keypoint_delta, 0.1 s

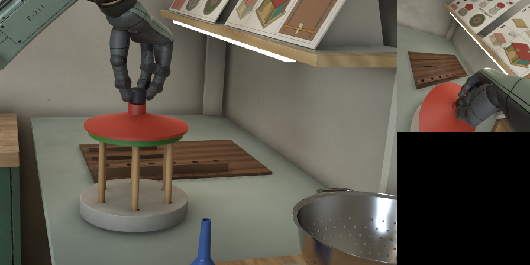R -100 203 1056, -1 100 0, 63 0 78, 24, tips 20 35 148, 30 77 149, 8 79 149, -13 48 75. Base. Camera 436, 1 25 97, 100 -5 0

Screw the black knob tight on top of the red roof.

R499499501504500520500500480t501512497i499495499m500494499r500500498 B500500500
